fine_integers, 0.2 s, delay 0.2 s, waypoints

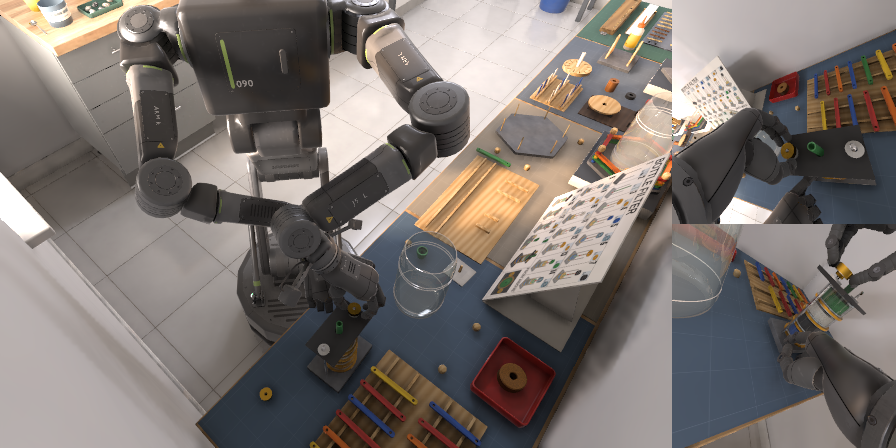R 437 108 10, 20 3 -98, 97 14 20, 0, tips 32 78 95, 29 110 122, 6 40 64, -10 37 59, -22 37 54. L 517 148 171, 0 0 -100, -32 -95 0, 27, tips 15 -26 124, 24 -68 125, 6 -68 125, -10 -42 58, -22 -41 52. Base. Camera 865 92 893, -61 4 -79, 9 100 -2
43672,10777,1034,19633,22736,2333,0,3246,7813,9457,2851,10995,12157,550,4015,6417,-997,3746,5902,-2208,3741,5444,51675,14782,17099,30989,-5033,64,2690,1513,-2602,12363,2424,-6822,12507,592,-6761,12462,-980,-4169,5771,-2194,-4115,5196,0,0,0

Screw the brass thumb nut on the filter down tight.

43505,10573,535,19777,22808,2020,0,3244,7827,9437,2839,10180,12486,549,3988,6496,-1004,3767,5906,-2170,3754,5517,51634,14625,17094,30807,6159,46,2763,1525,-2503,12361,2420,-6754,12496,590,-6816,12470,-975,-4019,6168,-2194,-4055,5616,86,-32,5
